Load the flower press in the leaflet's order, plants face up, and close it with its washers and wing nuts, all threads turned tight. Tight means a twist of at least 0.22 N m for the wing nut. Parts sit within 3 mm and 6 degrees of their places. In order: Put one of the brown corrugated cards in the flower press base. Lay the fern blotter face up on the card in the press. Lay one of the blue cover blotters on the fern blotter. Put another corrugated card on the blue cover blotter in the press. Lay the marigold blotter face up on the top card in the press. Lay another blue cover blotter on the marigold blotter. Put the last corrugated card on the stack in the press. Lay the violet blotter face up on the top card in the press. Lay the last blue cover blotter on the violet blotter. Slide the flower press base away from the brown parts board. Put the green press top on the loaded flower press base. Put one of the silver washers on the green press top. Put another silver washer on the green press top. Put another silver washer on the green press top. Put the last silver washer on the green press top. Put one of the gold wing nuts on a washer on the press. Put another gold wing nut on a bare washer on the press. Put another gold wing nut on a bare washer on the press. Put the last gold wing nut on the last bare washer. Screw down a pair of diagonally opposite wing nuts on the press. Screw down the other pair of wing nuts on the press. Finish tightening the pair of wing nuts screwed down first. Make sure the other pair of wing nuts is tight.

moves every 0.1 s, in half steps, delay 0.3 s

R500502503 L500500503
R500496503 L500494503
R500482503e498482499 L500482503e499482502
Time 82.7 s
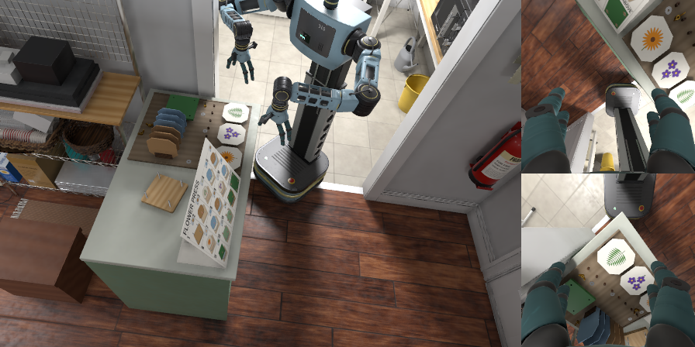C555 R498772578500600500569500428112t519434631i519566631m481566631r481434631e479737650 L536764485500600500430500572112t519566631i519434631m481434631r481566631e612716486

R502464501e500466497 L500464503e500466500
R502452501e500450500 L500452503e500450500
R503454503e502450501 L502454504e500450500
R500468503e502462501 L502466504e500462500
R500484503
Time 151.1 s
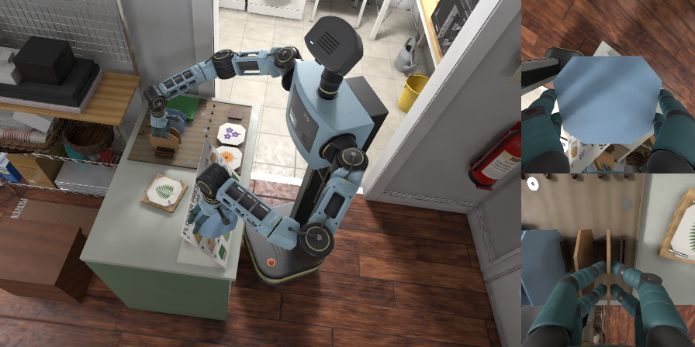C555 R417800500500600500491500400001t519492632i519509632m481509632r481491631e484728536 L485750377500600500413500450112t519572628i519426627m481427627r481572627e552705340

Rt500514493
Rr500518490 Lt500495502m500510504r500494503
Rm500480489
hold
R504496500
R504486500
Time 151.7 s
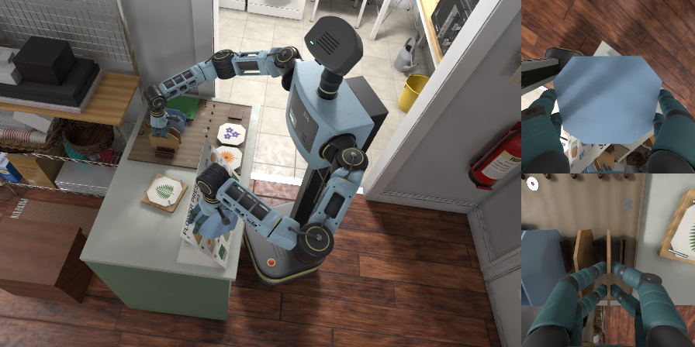C555 R417800500500600500491500400000t519494631i519508631m481508631r481493630e484728536 L485750377500600500413500450112t519571628i519426627m481427627r481573628e552705340

R504472500
R502448501
R504428500497500501500
R514406500490498496500
R529390499482496496500
R549376497469492493500
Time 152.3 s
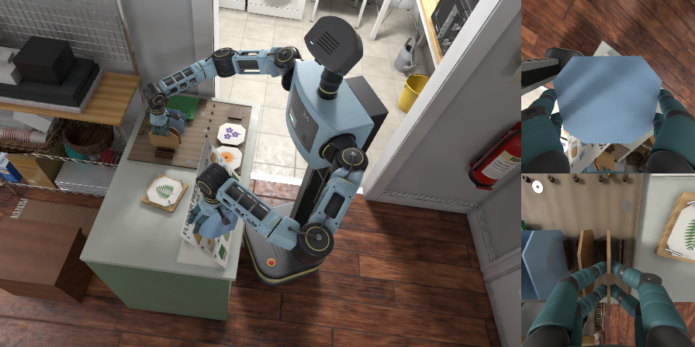C555 R418797500500600500491500400000t519494631i519508631m481508631r481493630e484727537 L485750377500600500413500450112t519572628i519426627m481427627r481573628e552705340

R566366496458488488500
R580360496447486486500
R588358495442484483500
R591356493440482484500
R591356490440482484500
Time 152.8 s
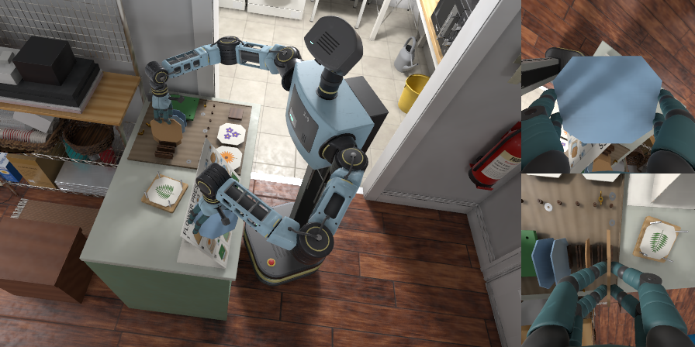C555 R425773499503599483494483402000t519494631i519508631m481508631r481493630e487721548 L485750377500600500413500450112t519572628i519426627m481427627r481573628e552705340

R589362485441482485500 L503500499
R583374476446482485500
R573400454455482489500
R561428427466484493500e501490503
R549456398477486500500e482504484
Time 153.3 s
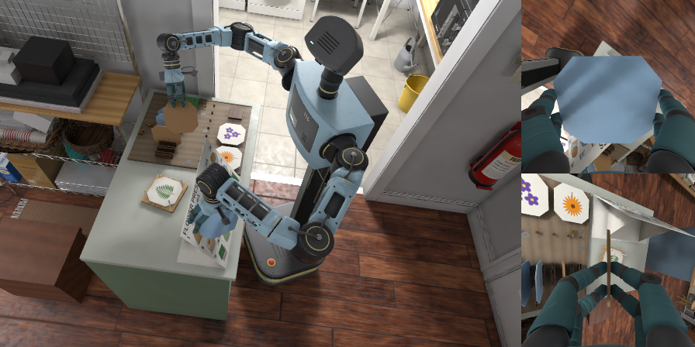C555 R442746496515584448501448415000t519494631i519508631m481508631r481493630e497714562 L485750378500600500413500450112t519572628i519426627m481427627r481573628e552705340

R539476381486488503500e464518463
R535488368490488505500e453526450
R534494366491490506500
R534496366493490507500
R534494366492490509500
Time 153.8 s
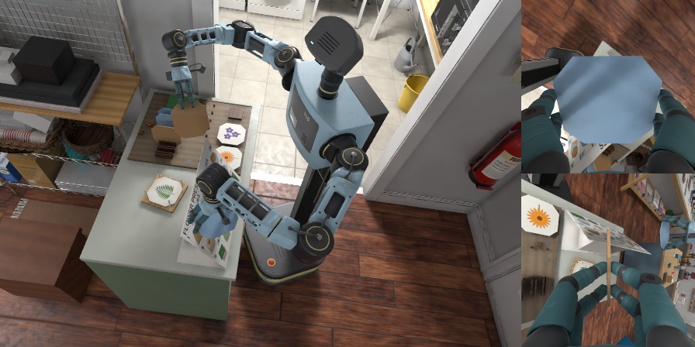C555 R452734482523574436507433426000t519494631i519508631m481508631r481493630e498712563 L485750378500600500413500450112t519572628i519426627m481427627r481573628e551706340

R534496366492490509500
R532496365492490509500
R531496371495492508500
R529496381495492508500
R524496404496494507500
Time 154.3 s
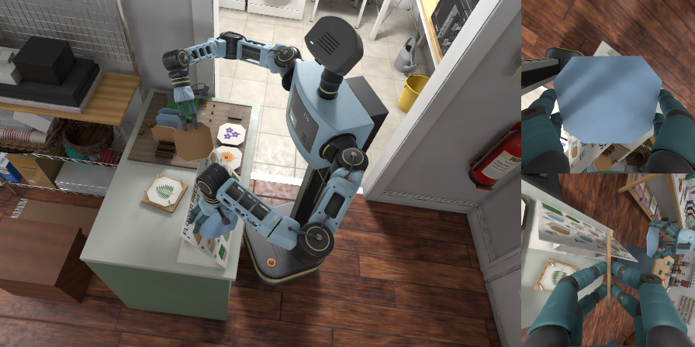C555 R458733456524572435516431429000t519494631i519508631m481508631r481493630e488717551 L485750377500600500413500450112t519572628i519426627m481427627r481573628e552706340

R519498432
R513498461496498502500 L503498502
hold
hold
hold
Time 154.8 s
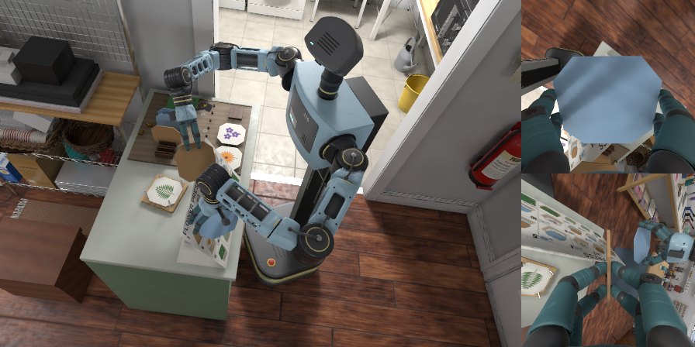C555 R462733433524571434523430432000t519494631i519508631m481508631r481493630e481719536 L485750377500600500413500450112t519572628i519426627m481427627r481573628e552706340

hold
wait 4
R502500504
hold
hold
hold
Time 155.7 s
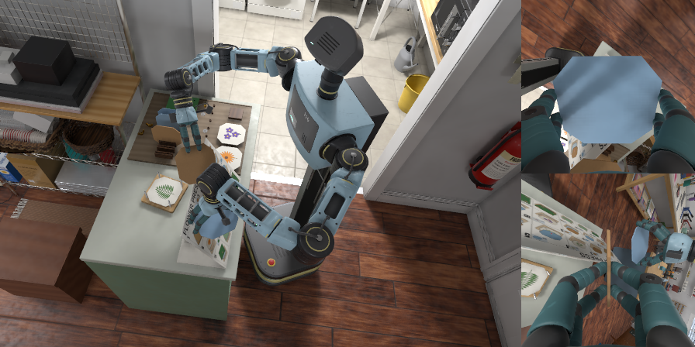C555 R463733432524571434524429433000t519494631i519508631m481508631r481493630e480720534 L485750377500600500413500450112t519572628i519426627m481427627r481573628e552706340

hold
B500499495
B500498487
B500497477
B499496468
B499494459
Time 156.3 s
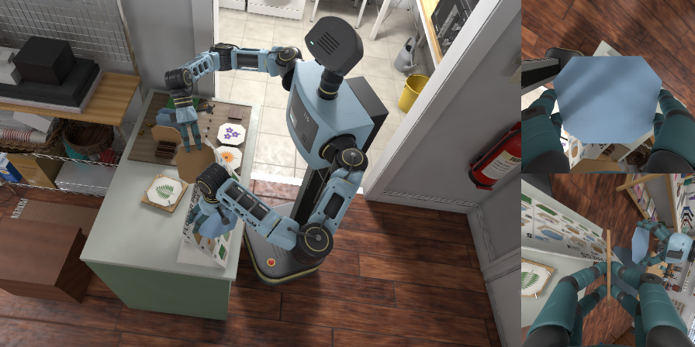C555 R463733433523571433523429433000t519494631i519508631m481508631r481493630e481720535 L484750378500600500413500451112t519572628i519426627m481427627r481573628e551706341

B499493451
B499492444
B499491437
B499491431
Li500504502m500510504r500495502 B499490427
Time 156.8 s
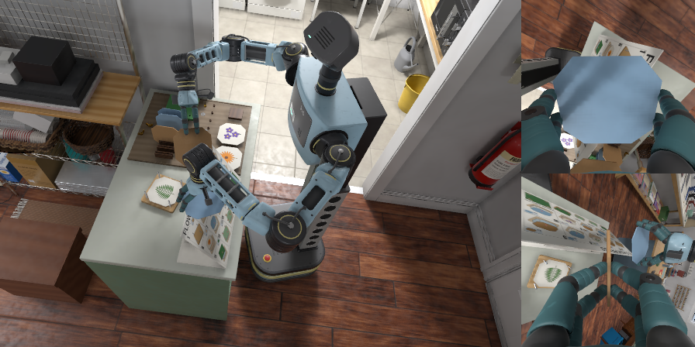C555 R459733454513571431513429430000t519494631i519508631m481508631r481493630e490720550 L472750396500600500406500465112t519572628i519426627m481427627r481573628e535706348

B498489423
B498489420
B498489419
R504498500 B499489419
B499489419
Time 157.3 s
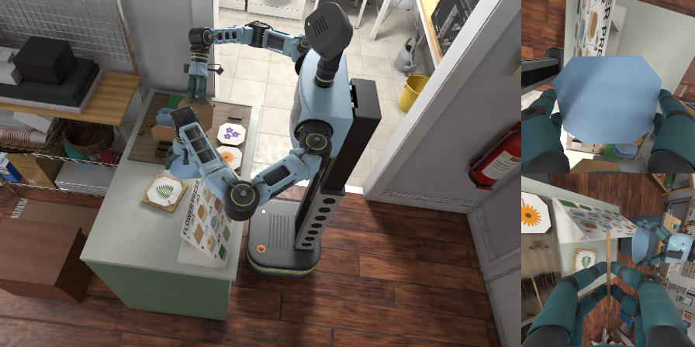C555 R460733492494571430494429429000t519494631i519508631m481508631r481493630e515720575 L457750433500600500400500491112t519571628i519426627m481427627r481573627e506706369

B498489421
B498489424
B499490429
B499491434
B499491440
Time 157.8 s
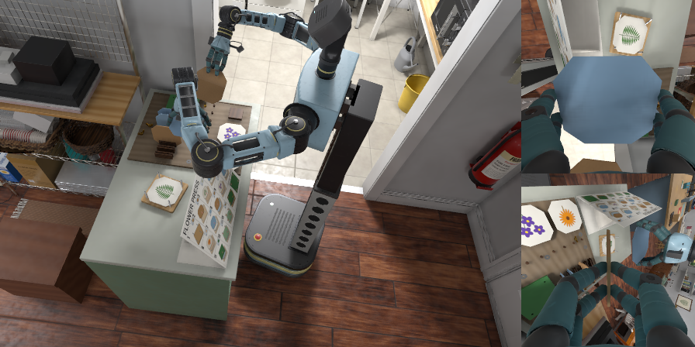C555 R474733533473571434473429435000t519494631i519508631m481508631r481493630e552720596 L453750477500600500402500521112t519571628i519426627m481427627r481573627e480706401

B499492447
B499494455
B499495463
Rt500513494i500478487 B500496472
B500498482
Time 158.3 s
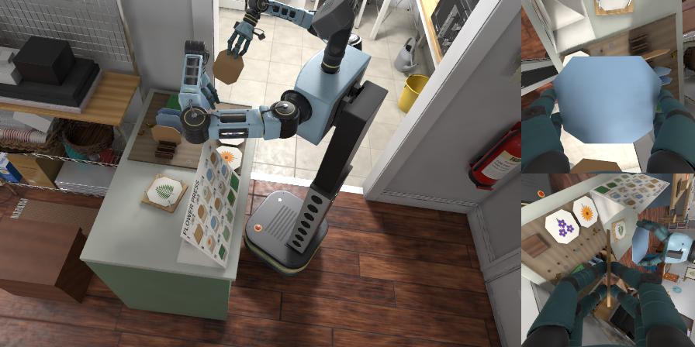C555 R492733560459571442459429443000t519494631i519508631m481508631r481493630e583720603 L460750510500600500410500543112t519571628i519426627m481427627r481573627e468706432

B500499491
hold
hold
hold
hold
